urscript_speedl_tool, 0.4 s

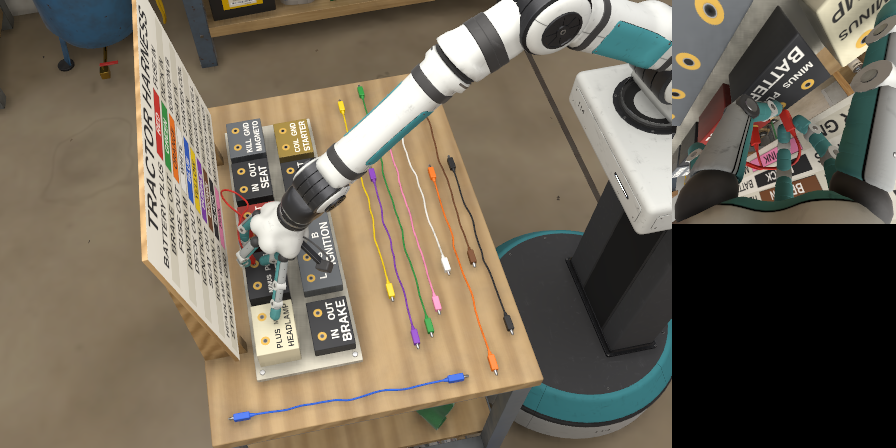R -198 1081 640, -53 85 0, -85 -53 -1, 21, tips 0 -17 147, 113 -37 129, 11 15 147, -11 15 147, -113 -36 129. Base. Camera 1171, -4 84 55, 100 5 0

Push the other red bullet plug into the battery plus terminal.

speedl(in_tool([0.000, -0.007, -0.015, 0.63, -0.01, 0.00]), a=5)
rq_move(244)
set_thumb([0.000, 0.000, 0.000])
set_index([0.000, 0.000, 0.000])
set_middle([0.000, 0.000, 0.000])
set_ring([0.003, -0.001, -0.002])
set_little([0.000, 0.000, 0.000])
set_base([0.000, 0.000, 0.000])
